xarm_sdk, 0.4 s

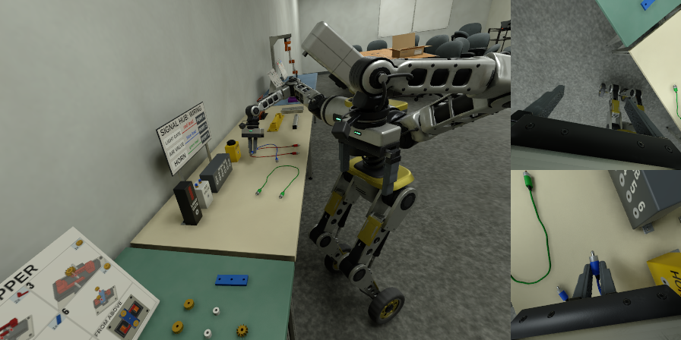R 344 -420 85, 25 22 -94, 68 -74 1, 14. L 373 369 306, 0 0 -100, 0 -100 0, 110. Base. Camera 737 717 599, -29 -84 -46, -91 39 -14
right.set_servo_cartesian([343.6, -420.4, 84.6, 179.5, -19.7, 42.8])
right.set_gripper_position(108)
left.set_servo_cartesian([373.4, 369.3, 306.5, -180.0, -0.1, 0.1])
left.set_gripper_position(850)
base.move(0.0, 0.0, 0.0)

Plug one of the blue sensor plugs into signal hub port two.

right.set_servo_cartesian([404.7, -344.9, 95.1, 180.0, -19.5, 10.6])
right.set_gripper_position(0)
left.set_servo_cartesian([373.9, 369.2, 306.3, -180.0, 0.0, 0.1])
